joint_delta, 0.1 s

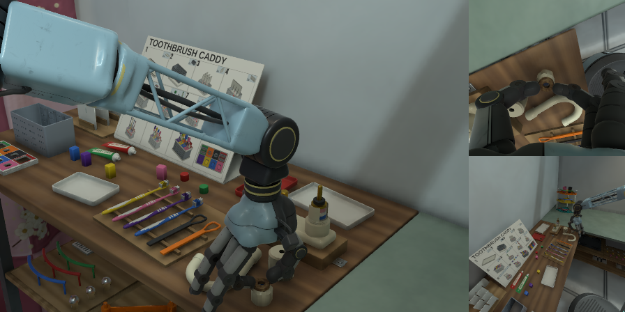R joints 61 68 57 92 114 -60 18, 717 -316 38, 0 -1 -100, -100 0 0, 21, tips 0 -24 158, 30 107 170, 0 20 160, -30 107 170. Torso joints 550. Camera 347 -1058 683, 36 83 -44, 92 -40 0

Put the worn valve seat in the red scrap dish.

R501496503501503497499485t500509496i500492505m500485493r500492505
